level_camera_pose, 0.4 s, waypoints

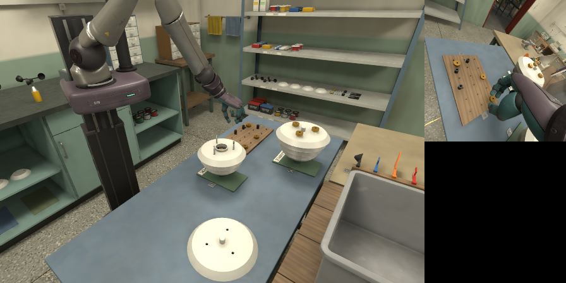R 75 449 922, 0 100 2, 100 0 2, 17, tips 16 32 123, 24 63 124, 6 65 124, -10 40 65, -21 39 59. Base. Camera 577, -1 51 86, 100 3 0
R519612480500600502600500502017t500500500i500500500m500500500r500500500l500500500 B500500500

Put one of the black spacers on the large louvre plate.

R524626501500600500597500525015t500499501i500501501m500499501
